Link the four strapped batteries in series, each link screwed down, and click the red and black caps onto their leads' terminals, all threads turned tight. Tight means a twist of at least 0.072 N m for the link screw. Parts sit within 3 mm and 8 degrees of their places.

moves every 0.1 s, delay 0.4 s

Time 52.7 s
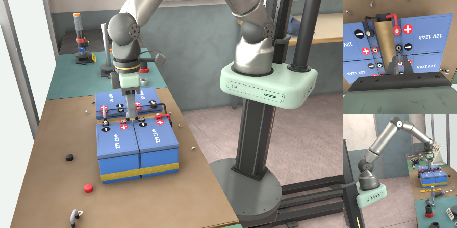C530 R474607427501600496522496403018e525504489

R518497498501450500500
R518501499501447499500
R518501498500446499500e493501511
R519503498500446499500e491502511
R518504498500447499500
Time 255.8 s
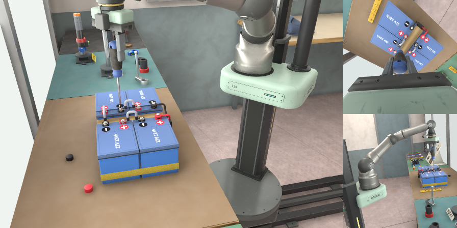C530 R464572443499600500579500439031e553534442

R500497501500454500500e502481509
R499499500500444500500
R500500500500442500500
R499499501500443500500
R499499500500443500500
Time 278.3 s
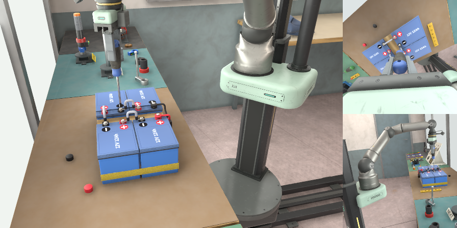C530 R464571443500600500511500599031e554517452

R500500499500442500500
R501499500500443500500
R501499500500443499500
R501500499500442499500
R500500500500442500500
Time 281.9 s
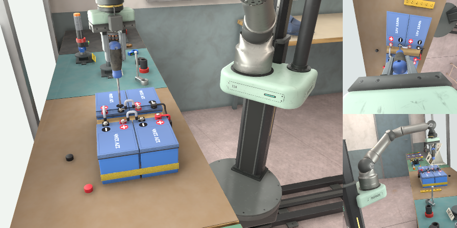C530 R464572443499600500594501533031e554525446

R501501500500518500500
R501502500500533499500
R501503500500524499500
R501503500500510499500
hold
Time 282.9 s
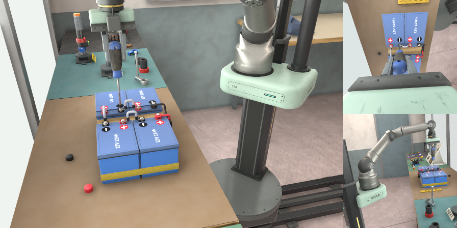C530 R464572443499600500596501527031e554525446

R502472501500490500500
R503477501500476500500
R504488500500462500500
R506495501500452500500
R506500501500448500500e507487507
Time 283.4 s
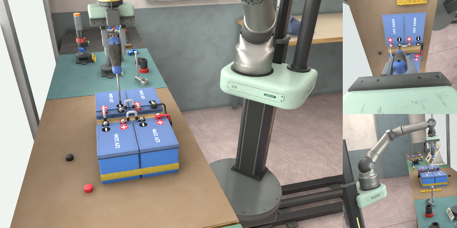C530 R464567443500600500596500528032e554524447

R506500501500447500500e507487507
R506500501500447500500
R506500502500448500500
R506500501500448500500
R506500501500448500500
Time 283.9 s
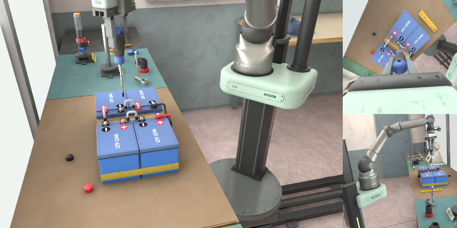C530 R467563444500600500544500590032e556516452

R506500501500447500500
R506499501500447500500
R506499501500447500500e503486515
R506500501500448500500e503487515
R506500501500448500500e502486516
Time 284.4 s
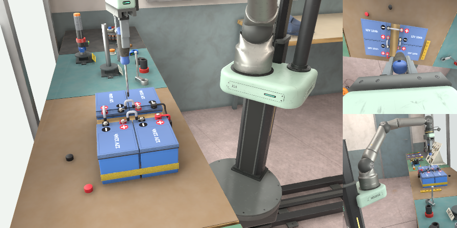C530 R470563444500600500457500590032e559506458

R506499502500447500500e500486517
R506500501500447499500e500487518
R506500501500448499500e501491512
R505501501500449500500e503494507
R506505500500453500500e505498501
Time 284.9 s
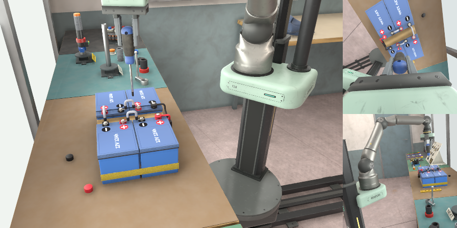C530 R474563445500600500400500501032e561498467

R504510500500467500500e504501498
R502514500500481500500e501501498
R501512501500492500500e499501498
R500509500500498500500
R500506500
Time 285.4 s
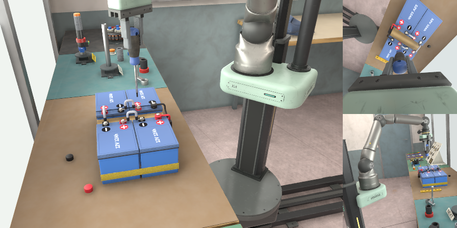C530 R477564445500600500440500420032e562494473

hold
R500501500
R500500500
hold
hold
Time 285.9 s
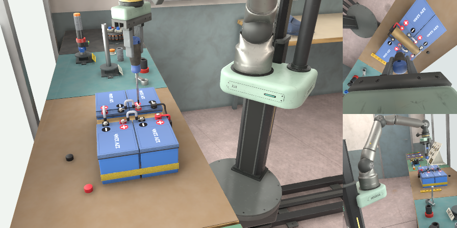C530 R477570445500600500449500414032e563495472

hold
R499501500
R499503501
R499505500
R500506500500504500500
R500504500500524500500
R500503500500545500500
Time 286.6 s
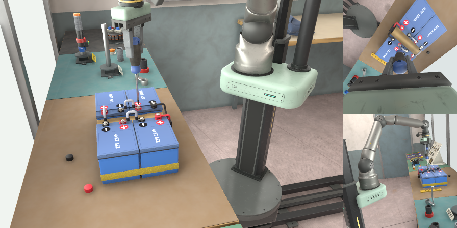C530 R477570445500600500449500414032e562495471

R500503500500555500500
R500503500500557500500e507516479
R500503500500558500500
R500503500501558500500
R500503500501558500500
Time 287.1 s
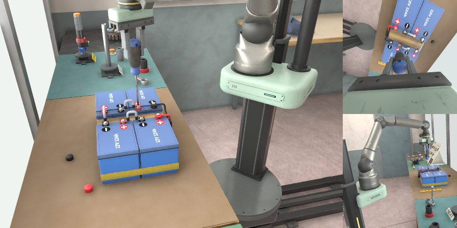C530 R477571446500600500416500446032e563497468

R500502500500558500500
R500502501500557500500e504521480
R500502501501557500500
R501502500501557500500
R501502500501558500500
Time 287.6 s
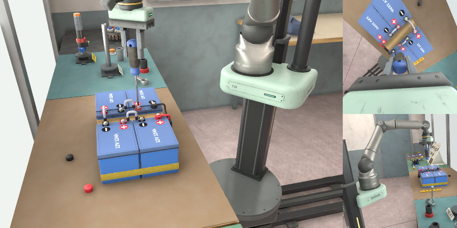C530 R477572446500600500408501540032e566505458

R501502500501558500500
R501502500501557500500e501523484
R501502500501557500500
R501502500501557500500
R501502500501558500500
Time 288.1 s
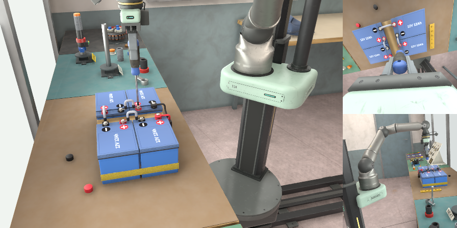C530 R477572446500600499505501600031e567515449

R501502500501558500500e497522488
R501502500501557499500
R501502500501557499500e498509496
R501502499500558499500
R501502499500554499500e500500500
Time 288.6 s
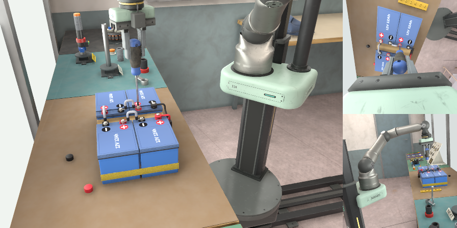C530 R477572446500600499591501542031e567525443

R500502499501533499500e501493503
R500502500500511499500
hold
hold
R501498500
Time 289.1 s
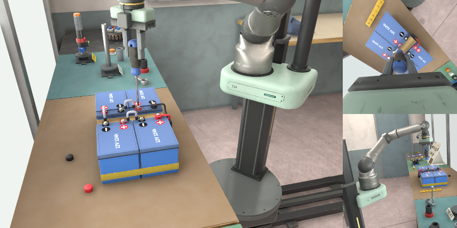C530 R477572446500600500583500445031e566531440

R501495500500496500500
R501495501500476500500
R500498501500454500500
R499499500500444500500
R499499500500442500500e502483510
R500500501500443500500
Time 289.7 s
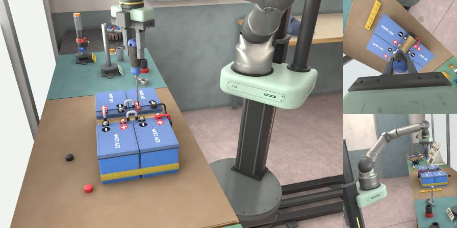C530 R477571446500600500582500443031e566528441

R500500501500443500500
R499499500500442501500
R499500500500442501500
R499500500500443500500
R499499500500443500500
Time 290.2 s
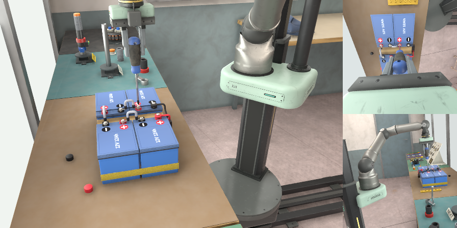C530 R477570446501600500592500539031e567519447

R499499500500442500500e497484516
R500500500500442500500
R500500499500443500500
R500499499499443500500
R500500499500442500500
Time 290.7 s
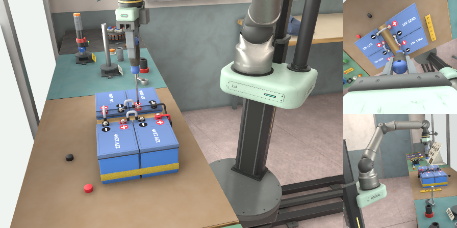C530 R477570446500600500507500600031e567507456

R500500500500442500500
R500499499500443500500
R500499500500443500500e494490515
R501500499500442500500e497495508
R501500499500442500500e499499501
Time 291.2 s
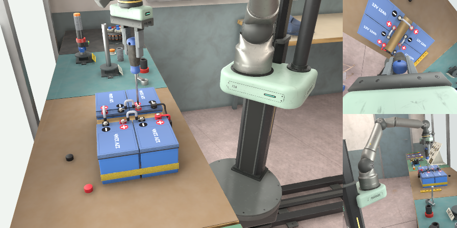C530 R477570446500600500414500551031e564499466

R501500499500443500500e500500500
R501501500500447500500e500500499
R500504501500467499500
R500506500500493499500
R499505500500523500500
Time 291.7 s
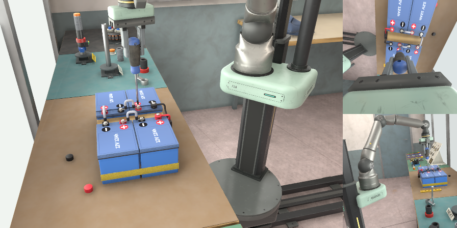C530 R477570446500600500411500455031e562494472

R500502500500546500500e507511484
R500502500500556500500
R500502500501559500500
R500502500501559500500
R500502500501559500500
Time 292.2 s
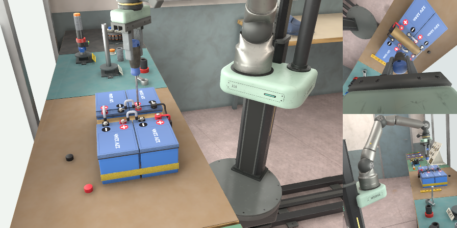C530 R477572446500600500440500420031e562495471

R500502501500558500500e506519479
R500502501500558500500
R500502500501559500500
R500502500501559500500
R501502500501559500500
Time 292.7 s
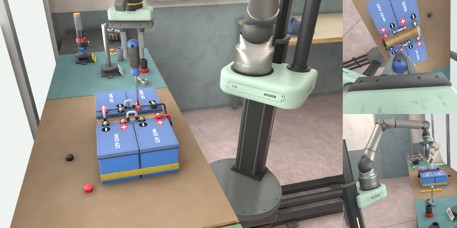C530 R477572446500600500401501516031e565503461

R501502501501559500500
R501502501501559500500
R501502500501558500500
R501502500501558500500
R501502500501559500500
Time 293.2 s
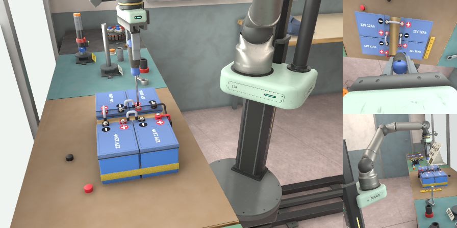C530 R477572446500600499469501595031e567513451

R501502500501559500500
R501502500501559499500
R501502500500559499500e496522488
R501502500500558499500
R501502499501558499500e499508496
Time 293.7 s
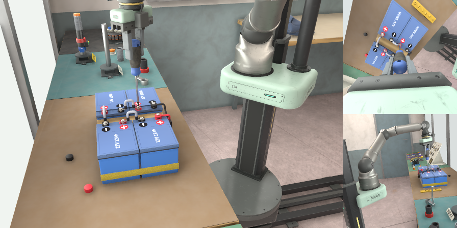C530 R477572446500600499571501570031e567522444

R501502499501555499500
R501502500500535499500
hold
R500502500
hold
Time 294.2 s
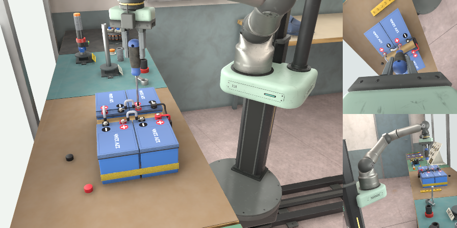C530 R477572446500600499598500479031e566531440

hold
R501498500e501494503
R501495500500497499500e502485507
R501495500500476499500e503477512
R499498501500454500500
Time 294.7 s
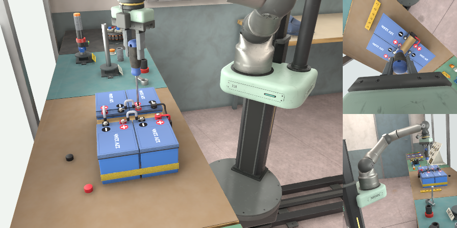C530 R477572446500600500581500441031e566532439

R499499501500444501500
R500499501500443501500
R500499501500443500500
R499500500500442500500
R499500500500442500500e500486510
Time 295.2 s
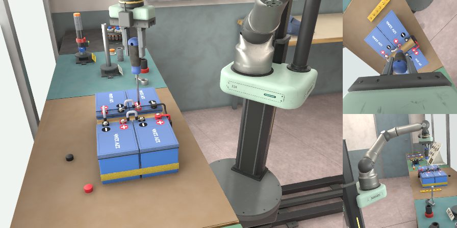C530 R477571446501600500593499464031e567524444

R499499500500443500500
R499499500500443500500e499485512
R499500501500442501500
R500500499500443500500
R500499499500443500500
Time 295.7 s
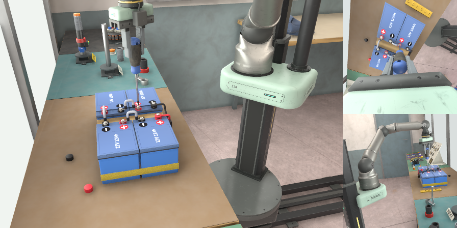C530 R477571446500600500566500575031e567513451

R499500500499443500500
R500500499500442500500
R500499499500442500500
R500499499500442500500e494488517
R500500500500443500500
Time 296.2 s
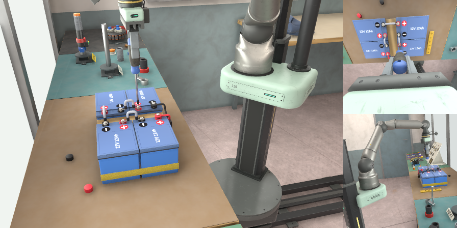C530 R477570446500600500464500593031e566504459

R500500499500443500500
R501499500500443500500e495493512
R501499500500443500500e499498503
R501500499500442499500e500501498
R501501500500446499500e499499501
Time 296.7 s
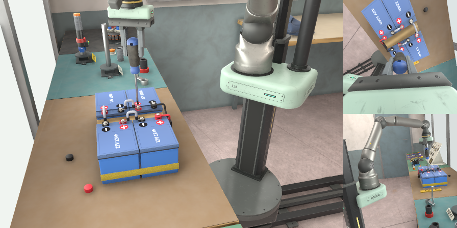C530 R477571446500600500400500509031e563496469

R500504500500467500500
R500506500500493500500
R500505500500523500500
R500502500500546500500
R500502500500556500500
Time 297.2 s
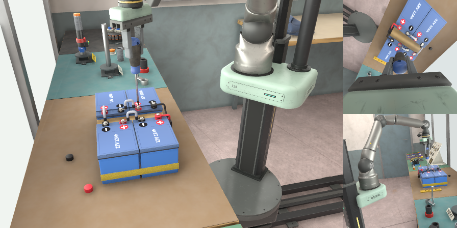C530 R477570446500600500437500422031e562494472

R499502500500558500500e507515479
R499502500500559500500
R500502500501559500500
R500502500501559500500
R500502501501558500500
